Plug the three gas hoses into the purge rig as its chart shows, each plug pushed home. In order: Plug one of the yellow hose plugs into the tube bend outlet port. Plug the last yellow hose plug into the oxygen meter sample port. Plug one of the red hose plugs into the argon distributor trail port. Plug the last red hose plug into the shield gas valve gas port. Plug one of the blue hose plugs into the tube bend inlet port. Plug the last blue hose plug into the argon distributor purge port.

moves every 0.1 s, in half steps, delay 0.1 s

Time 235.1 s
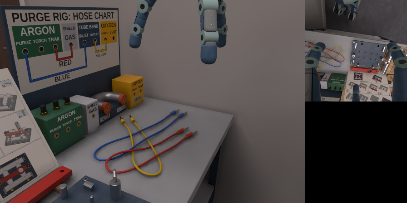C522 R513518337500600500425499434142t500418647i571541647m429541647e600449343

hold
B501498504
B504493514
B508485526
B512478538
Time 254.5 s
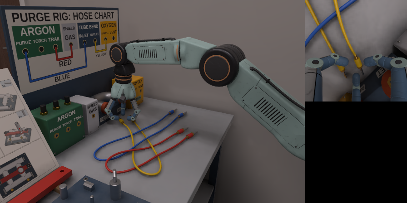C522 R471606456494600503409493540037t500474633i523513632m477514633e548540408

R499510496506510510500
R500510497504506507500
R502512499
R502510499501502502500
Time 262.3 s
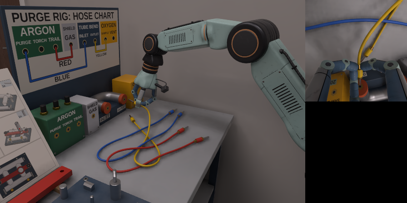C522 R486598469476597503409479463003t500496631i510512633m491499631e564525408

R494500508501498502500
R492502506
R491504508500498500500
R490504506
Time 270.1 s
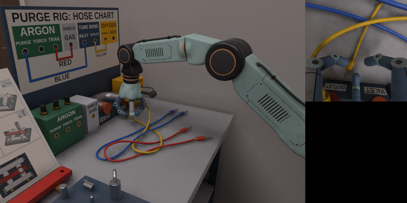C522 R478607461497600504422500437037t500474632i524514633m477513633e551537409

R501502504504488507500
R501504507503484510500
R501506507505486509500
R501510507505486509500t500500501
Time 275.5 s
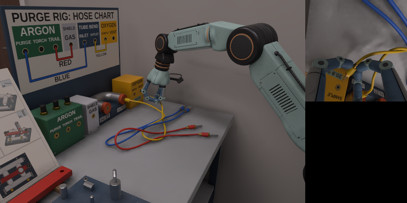C522 R498600488479597508462499408006t500485633i505505631m494508631e567527415

R487502506
R494500502501500502500
R498498501
hold
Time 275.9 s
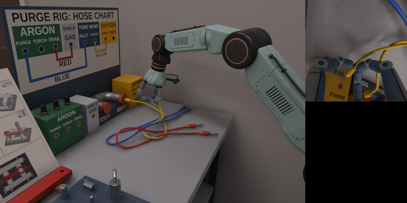C522 R495600489478597508461499408006t500485633i505505631m494508631e565531417

hold
R497496500
R494492502
R493492504
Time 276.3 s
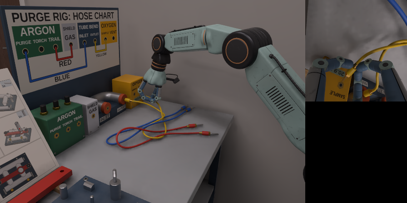C522 R495599489478597509461499408006t500485633i505505631m494508631e565531417

R493494504503500500500
R491494502
R491494502
R490498503
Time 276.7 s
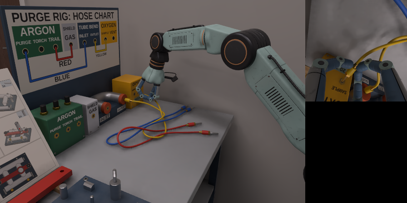C522 R493598490477597510461500408006t500485633i505505631m494508631e564531417

R490502503
R488504502
R488504502
R490502503
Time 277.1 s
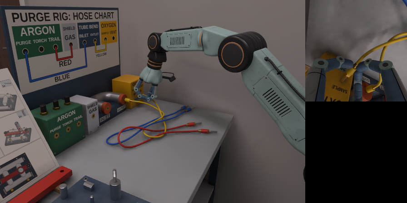C522 R491598490478597510461500408006t500485633i505505631m494508631e562534418

R490502503
R491502502
R500498500
Ri476484473
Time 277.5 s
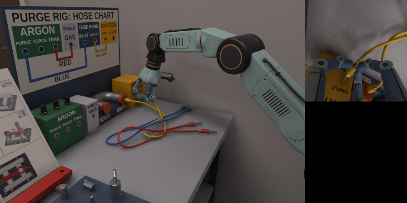C522 R490599490478597510461500408006t500485633i505505631m494508631e562535419

R500500500
hold
hold
hold
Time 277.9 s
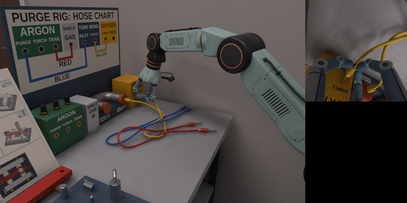C522 R490598490477597510461500408006t500485633i505505631m494508631e562534419

hold
hold
hold
hold
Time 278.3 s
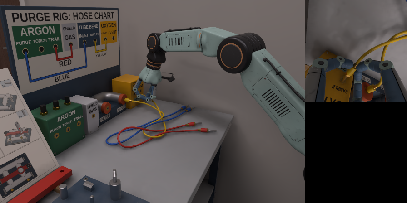C522 R490598490477597510461500408006t500485633i505505631m494508631e562534419

R498496501500498503500
R498490501502498506500
R494488502505498512500
R491490502506500513500
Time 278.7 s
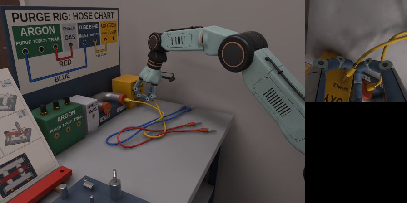C522 R490597490473596511462500408006t500485633i505505631m494508631e564532417

R490492506507500515500
R485494507507498518500
R484494509507498518500
R481492508507500515500
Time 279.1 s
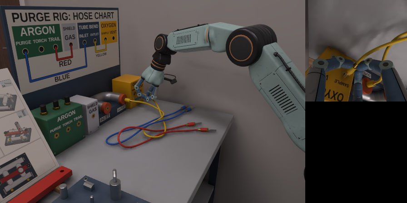C522 R490597491464592514462499408006t500484633i506505631m496508632e566528415

R481492508506500510500
R480492507505500509500
hold
hold
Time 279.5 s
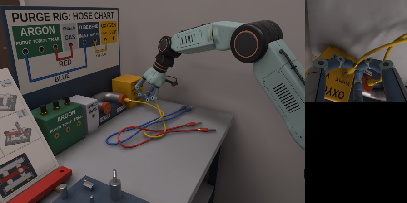C522 R490597491458589517461499408006t500484633i507505632m497508632e568526413

hold
hold
hold
hold
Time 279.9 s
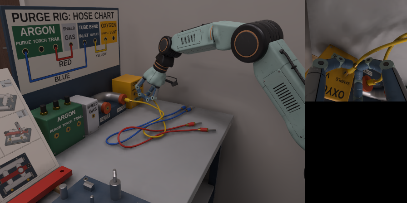C522 R490597491458589517461499408006t500484633i508505632m497508632e568525413

hold
R487496506t500523482i475484473m519483474
R493496501501498502500t500515489i484490484m510488484
R500498497500498500500t500501497i501500497m495497496
R507500496499500498500t500493500i513506501m485503501
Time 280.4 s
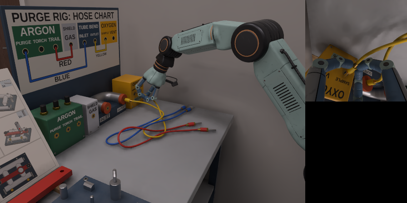C522 R489596491458589517461499408006t500484633i507505632m496508632e569525412

R502500499t500492500i515506502m487505502
R490498501502502499500t500493501i516506503m488504503
R484498503502502499500t500497500i508503501m494501501
R484498503500502500500t500501500i502501500m497499500
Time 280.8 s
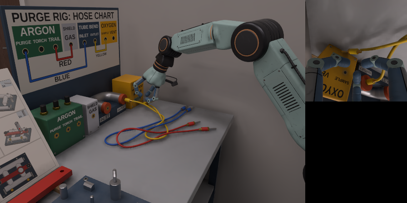C522 R489596490458589517461500408028t500477633i519511632m483512632e569525412

R490500501i498499500
hold
R500500500
hold
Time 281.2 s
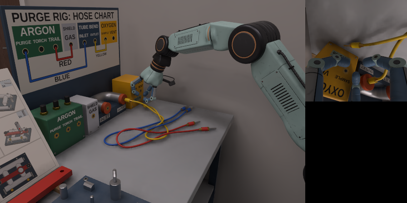C522 R487596491459589518460500408030t500477633i520511632m480511633e567526413

R503500500500502500500t500496500i503502500m497502500
R510496497500508497500
R520492493499518496500
R528492492495536494500
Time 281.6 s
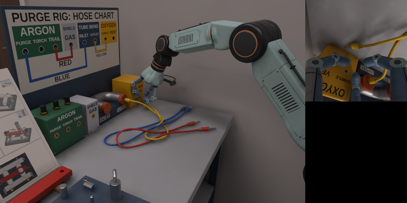C522 R489596490461590520456500410036t500474633i522513632m478513633e568525412

R530492493491550489500
R523496496490558488500
R514498501485564489500
R508502504484564490500
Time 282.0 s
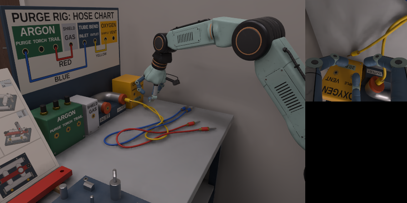C522 R495594489476594525425498434037t500474633i523513633m477513633e568523409

R505504503484562493500
R504504502483564496500
R503504503483564499500
R503506503483564501500
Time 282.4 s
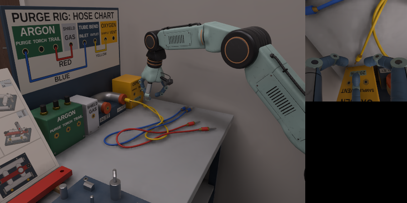C522 R496595490491597520403496476037t500474633i523513633m477513633e563530413

R501508504483564504500
R500508506485564507500
R497512505486562509500
R488522507490560506500
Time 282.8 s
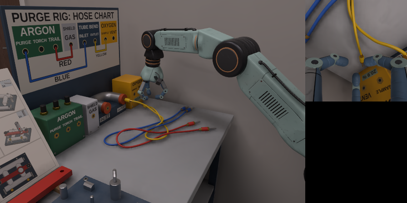C522 R496597490495599510405492531037t500474633i523513633m477513633e559538420

R480532514493554504500
R480532514493534501500
R486526509492514496500
R494516502
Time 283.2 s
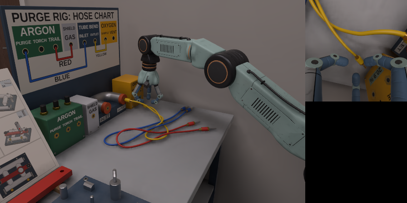C522 R493603493497600505417495555037t500474633i523513633m477513633e554551427

hold
hold
hold
R498500501500500497500
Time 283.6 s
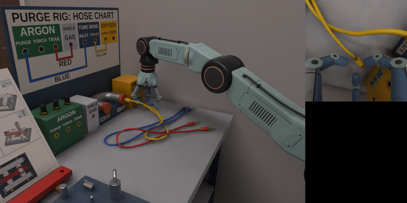C522 R493604493498600505417495555037t500474633i523513633m477513633e554552427

R501504502501498492500
R503508500504496486500
R503510500504496486500
R503510500502498490500
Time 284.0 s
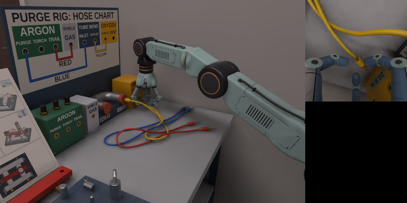C522 R493605493506600507416501553037t500474633i523513633m477513633e551559428

R503512500500498494500
R502512499502498496500
R500510500
R500512500
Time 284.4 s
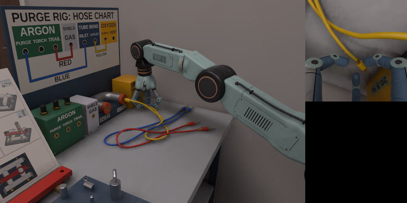C522 R494608493509599508415503553037t500474633i523513633m477513633e550560428

R500514500499500498500
R500512500
R500512500
R500510500
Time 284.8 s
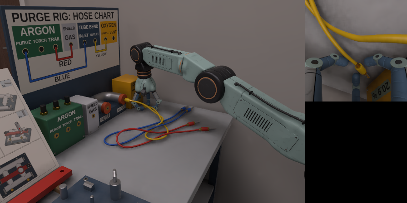C522 R494611493510599507415504553037t500474633i523513633m477513633e550560428

R500510500
hold
R501498502
R501498502i501501502
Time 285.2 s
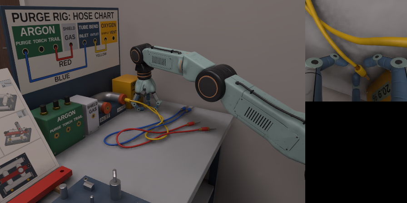C522 R494611493509599508415504553036t500474633i522513631m477513633e550559428

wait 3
Ri501500501
R500500500t500505500i496498501m504498500
R500496500498500501500
R500494500498500504500t500505500i496497500m504498500
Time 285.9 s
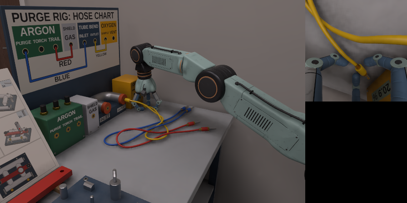C522 R494611493509599507415504553036t500474633i522513633m478513633e550560428

R500492500497500505500t500503500i495497500m504498500
R500492500495500507500t500503500i495497500m504498500
R500498500492500509500t500503500i495497500m504497500
R501502502492500509500t500504500i495497499m504497500
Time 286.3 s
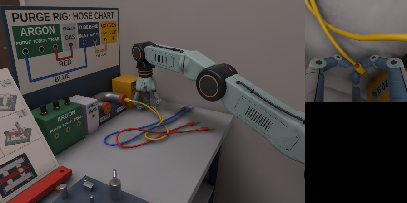C522 R493609493505600504415502552023t500480633i516509633m483510633e552558429

R501502502495500507500t500504500i500500499m500500499
R500502500497500505500t500504500m500501500
Rt500504500
R500500500t500504500m500501500
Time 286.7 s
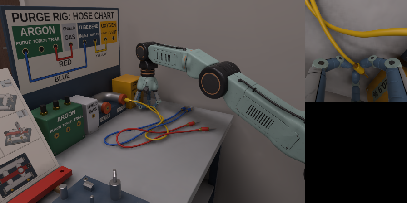C522 R493610493500600501415500553019t500484633i516509633m483509633e553557429

Rt500505500
Rt500505500
Rt500506495i490494493m510495494
Rt500512489i480488484m520489485
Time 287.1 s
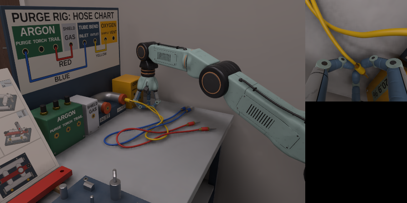C522 R493610493500600500415499552017t500489633i517510633m483509633e553557429

Rt500518482i473484473m526485475
Rt500517485i473484475m523489479
Rt500516488i474484476m520492484
Ri475484477
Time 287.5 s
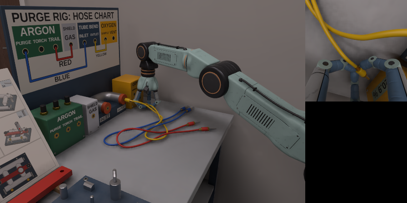C522 R493610493500600501415499552006t500493628i513509630m491502626e553557429

Rt500515489
Rm521492483
hold
hold
R503492497501498502500
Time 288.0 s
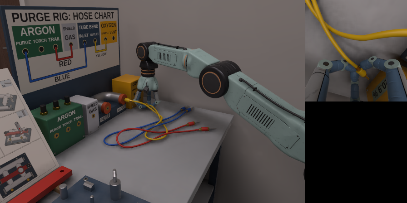C522 R493610493500600501415499552005t500494628i513510631m491502628e553557429

R506484495505494503500
R509474489508484506500
R511466485511472507500t500516488i474483476m521492482
R511468485511464507500
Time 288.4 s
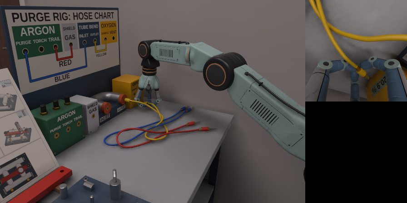C522 R495606491496600505411494545005t500494628i513510631m491501628e557543423

R505474488509460508500
R502480493511458509500
R500482494511460509500
R496484495508464509500i474481474m522491481
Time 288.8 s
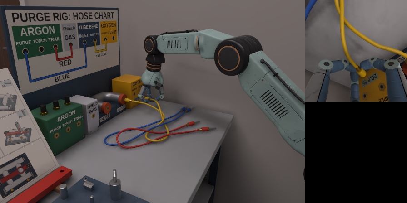C522 R496601490489599510403487519005t500495629i513511632m491502628e561535418

R493488498505470509500
R493492498504480507500
R494494500502488506500
hold
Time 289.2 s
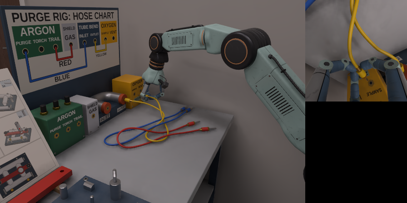C522 R494598489480597512402480496004t500495629i512511632m491501628e564531416

R498500501500498500500
hold
hold
hold
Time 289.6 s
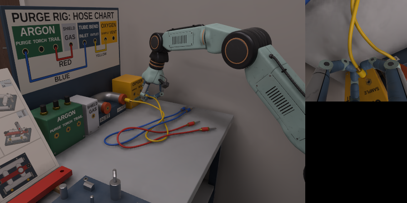C522 R494598489478597511402479494004t500495629i512511632m491501628e564530416

R497498500
R493498501
R491500502
R492504506
